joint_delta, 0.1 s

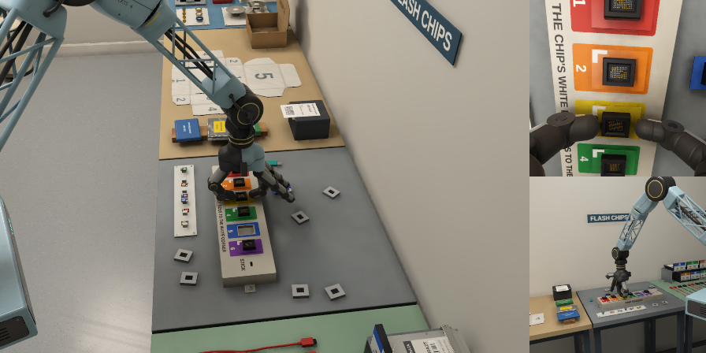R joints -22 40 -15 105 17 37 18, 702 121 38, 0 1 -100, 93 -36 -1, 36, tips 0 -31 156, 30 120 161, 0 28 158, -30 122 159. Torso joints 512. Camera 258 -768 899, 39 68 -62, 87 -49 1

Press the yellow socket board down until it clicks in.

R499496498502498501501497t500502501i500500499m500499502r500497503
